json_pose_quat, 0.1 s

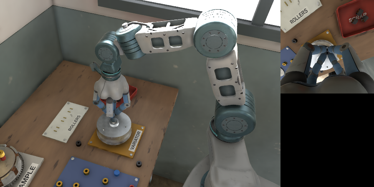R 502 -48 88, 0 0 -100, -88 -47 0, 14, tips 0 -17 156, 17 0 157, 0 16 157, -16 0 157. Camera 130 449 764, 34 -64 -69, -86 -52 5
{"arm": {"position": [0.502, -0.048, 0.088], "rotation": [0.000, -0.858, 0.514, 0.002], "gripper": 0.014, "thumb": [0.000, -0.017, 0.156], "index": [0.017, 0.000, 0.157], "middle": [0.000, 0.016, 0.157], "ring": [-0.016, 0.000, 0.157]}}

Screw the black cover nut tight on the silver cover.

{"arm": {"position": [0.503, -0.048, 0.092], "rotation": [0.000, -0.871, 0.491, 0.002], "gripper": 0.017, "thumb": [0.000, -0.018, 0.156], "index": [0.018, 0.000, 0.156], "middle": [0.000, 0.018, 0.156], "ring": [-0.018, 0.000, 0.156]}}
